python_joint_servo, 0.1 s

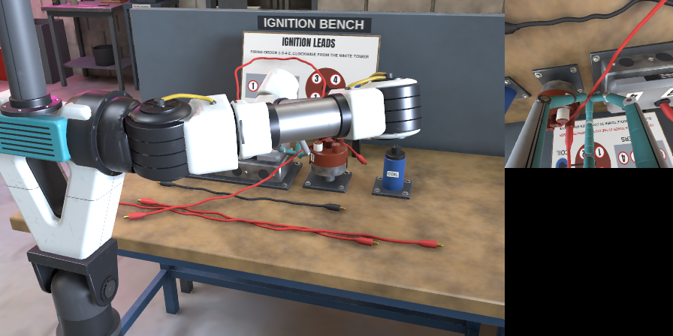R joints 95 58 -109 121 46 -62 24, 666 -232 98, 59 2 -81, 47 81 36, 3, tips 0 -10 198, 5 5 197, -5 4 197. Torso joints 364. Base. Camera -615 -610 699, 84 34 -43, 36 -93 -4
arm.servo_j([1.657, 1.009, -1.910, 2.113, 0.803, -1.077, 0.416])
arm.gripper.move(0.003)
arm.move_thumb(0.000, -0.010, 0.198)
arm.move_index(0.005, 0.005, 0.197)
arm.move_middle(-0.005, 0.004, 0.197)
torso.move(0.364)
base.move(0.000, 0.000, 0.000)

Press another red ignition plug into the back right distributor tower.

arm.servo_j([1.690, 1.016, -1.904, 2.133, 0.837, -1.097, 0.405])
arm.gripper.move(0.000)
arm.move_thumb(0.000, -0.003, 0.195)
arm.move_index(-0.002, -0.001, 0.194)
arm.move_middle(0.004, -0.002, 0.193)
